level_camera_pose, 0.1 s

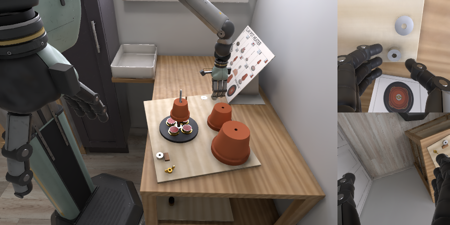R -156 233 208, 0 100 0, 30 0 95, 126, tips 0 -75 145, 23 74 147, 0 74 147, -23 74 147. L 247 589 868, 1 100 -3, -10 3 99, 37, tips 0 28 145, 23 -26 147, 0 -27 147, -23 -27 146. Base. Camera 642, 1 64 77, 100 -1 0
R461558302500600500530500595126t500500500i500500500m500500500r500500500 L562647467501600497490503599037t500500500i500500500m500500500r500500500 B500500500

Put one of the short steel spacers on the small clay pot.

L561649467t500501500
